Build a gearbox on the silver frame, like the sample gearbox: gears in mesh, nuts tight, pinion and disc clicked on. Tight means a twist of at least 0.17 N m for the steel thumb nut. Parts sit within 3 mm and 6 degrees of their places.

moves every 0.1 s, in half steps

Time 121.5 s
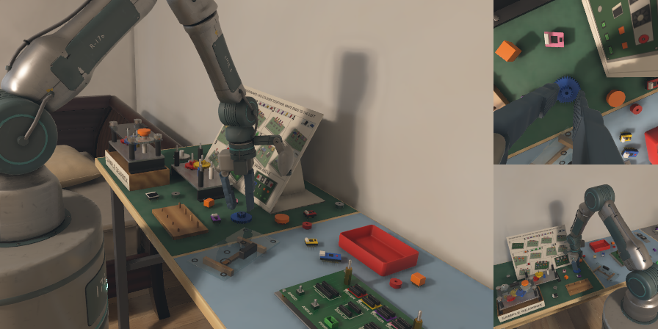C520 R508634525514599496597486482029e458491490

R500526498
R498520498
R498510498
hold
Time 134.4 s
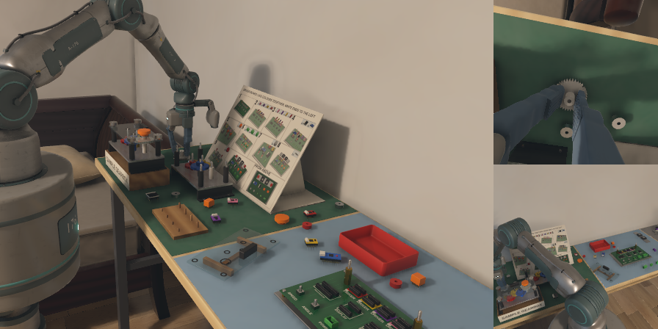C520 R453638640500600499592500539020e414514575

hold
hold
hold
R497494497500500500495
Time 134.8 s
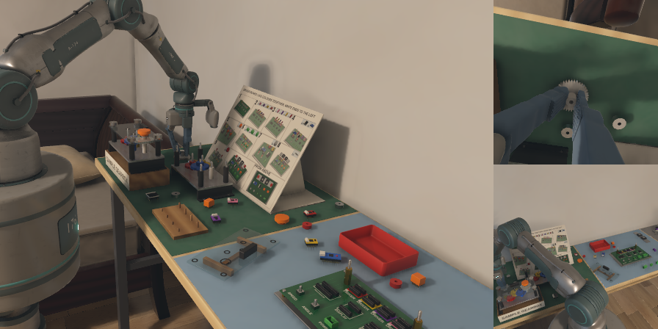C520 R452638640500600499592500539014e414514575

R497482497
R499462497
R499428497
R499398497
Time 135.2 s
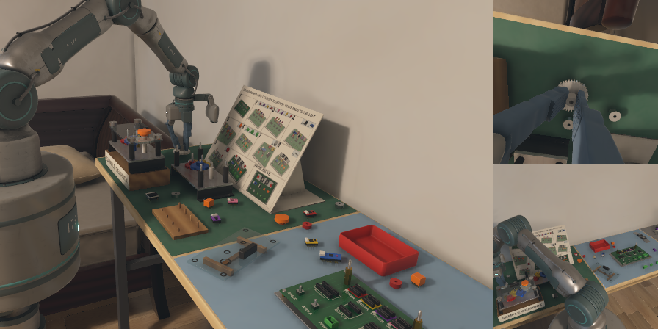C520 R452631639500600499592500539014e413509573

R500378496500504500500
R501370494500508500500
R501368492500512500500
R501368492499514502500
